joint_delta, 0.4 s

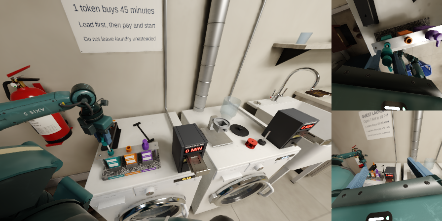R joints 12 56 62 142 -54 74 4, 250 -241 536, 59 80 -7, 81 -59 6, 110. L joints 90 100 -86 131 -88 93 41, 285 401 228, 1 1 -100, 17 -99 -1, 32. Torso joints 497. Base. Head 25 34. Camera 109 37 591, 75 35 -56, 42 -91 0

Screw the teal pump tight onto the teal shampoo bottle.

L443494449501434417510487 B500500500 E499500
